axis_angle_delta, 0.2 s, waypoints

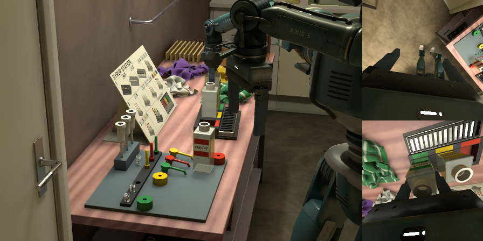R 94 -810 152, 0 0 -100, 47 88 0, 56. L 436 202 438, 0 0 -100, 0 -100 0, 110. Base. Camera 909 1178 884, -30 -87 -39, -95 33 0

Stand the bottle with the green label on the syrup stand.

right position: 0.0 0.0 -0.9; rotation: -0.49 0.83 -0.27 0.1; gripper: 4.7
base: 0.0 0.0 0.0
